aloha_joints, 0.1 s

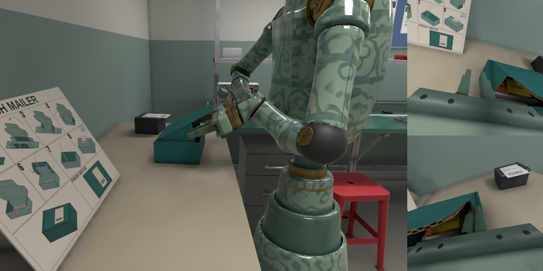R joints 45 44 -106 123 -4 -113 147, 390 -178 100, 95 -6 -32, -7 -100 -4, 2. L joints 16 31 -70 125 -15 -92 104, 389 95 122, 91 -5 -40, -4 -100 3, 20. Torso joints 384. Base. Camera 334 938 361, 2 -96 -28, -100 -3 1
[0.274, 0.548, -1.216, 2.188, -0.258, -1.603, 1.809, 0.18, 0.778, 0.759, -1.853, 2.146, -0.067, -1.971, 2.566, 0.02, 0.384, 0.000, 0.000, 0.000]

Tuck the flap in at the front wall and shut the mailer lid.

[0.315, 0.492, -1.024, 2.295, 0.225, -1.817, 1.624, 0.18, 0.779, 0.760, -1.855, 2.145, -0.068, -1.966, 2.567, 0.00, 0.385, 0.000, 0.000, 0.000]
